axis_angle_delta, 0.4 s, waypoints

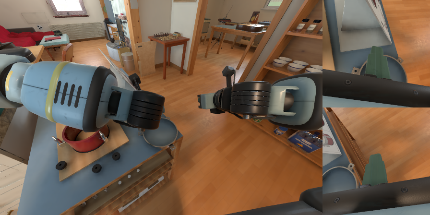R 545 -224 164, 77 5 -64, 6 -100 -1, 0. L 543 12 157, 75 6 -65, 7 -100 0, 0. Base. Head -8 44. Camera 220 -10 456, 72 -10 -69, -13 -99 0

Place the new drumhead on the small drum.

right position: 0.0 -0.1 0.0; gripper: 0.0
left position: 0.0 -0.1 0.0; gripper: 0.0
base: -2.8 5.6 0.1
